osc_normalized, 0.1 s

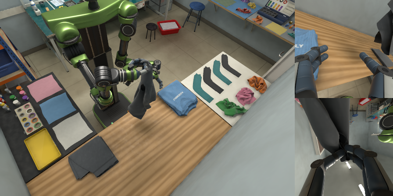R 534 -14 1545, -25 95 -21, -97 -26 0, 0, tips 0 -6 142, 12 11 146, -12 10 146. L 429 258 992, 85 -40 -34, -28 -89 35, 79, tips 0 49 145, 12 -47 146, -12 -47 146. Base. Camera 982 -423 2160, -37 39 -84, 65 76 7

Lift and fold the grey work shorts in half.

[0.000, -0.003, 0.002, 0.000, 0.000, 0.000, 1.00, 0.000, 0.000, 0.000, 0.000, 0.000, 0.000, 0.000, 0.000, 0.000, 0.001, -0.010, 0.005, -0.020, 0.008, 0.000, -0.28, 0.000, 0.000, 0.000, 0.000, 0.000, 0.000, 0.000, 0.000, 0.000, 0.000, 0.000, 0.000]
